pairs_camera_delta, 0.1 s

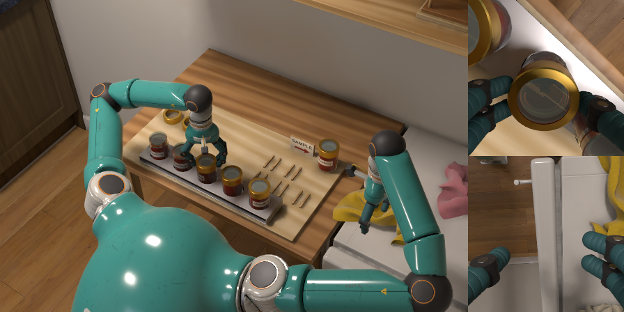R 325 141 1452, 4 68 73, 56 -62 55, 63, tips 0 -41 146, 12 40 146, -12 40 147. L -80 14 1742, 4 68 73, -100 9 -3, 52, tips 0 34 144, 12 -36 146, -12 -34 146. Base. Camera 1383, -4 -68 -73

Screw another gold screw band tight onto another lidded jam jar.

R: position x=+0 y=+0 z=+0 grip=+1 thumb thumb_x=+0 thumb_y=+0 thumb_z=+0 index index_x=+0 index_y=+0 index_z=+0 middle middle_x=+0 middle_y=+0 middle_z=+0 | L: position x=+0 y=+2 z=+2 rotation rx=+0.0 ry=+0.3 rz=+0.4 grip=+3 thumb thumb_x=+0 thumb_y=+2 thumb_z=+0 index index_x=+0 index_y=-2 index_z=+0 middle middle_x=+0 middle_y=-2 middle_z=+0 | base forward=+0 left=+0 turn_left=+0.0
